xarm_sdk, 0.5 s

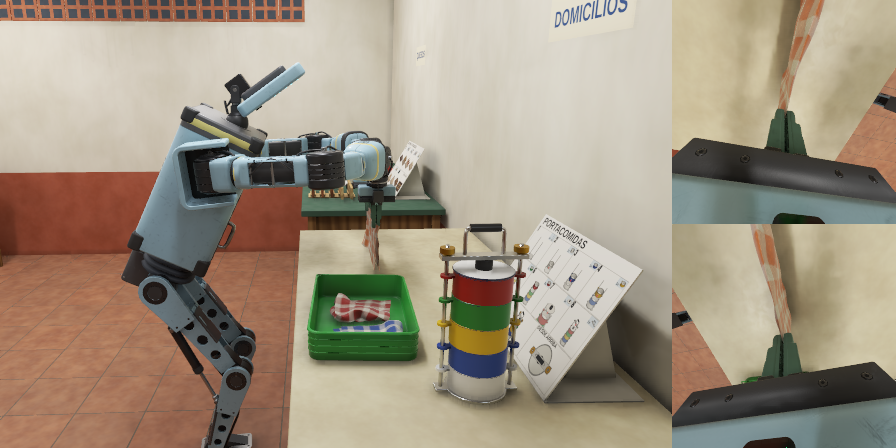R 536 -144 162, 0 0 -100, 100 -3 -1, 2. L 548 77 165, 0 0 -100, -100 3 0, 2. Base. Camera 264 -1730 580, 9 96 -25, 100 -9 0
right.set_servo_cartesian([535.9, -143.6, 162.2, -179.7, -0.2, 88.4])
right.set_gripper_position(17)
left.set_servo_cartesian([547.6, 77.2, 164.7, -179.9, 0.0, -91.6])
left.set_gripper_position(17)
base.move(0.0, 0.0, 0.0)

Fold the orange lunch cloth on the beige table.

right.set_servo_cartesian([537.0, -143.6, 163.2, -179.6, -0.2, 88.4])
right.set_gripper_position(19)
left.set_servo_cartesian([547.9, 77.3, 165.4, -179.8, 0.0, -91.6])
left.set_gripper_position(22)
base.move(0.0, 0.1, 0.0)
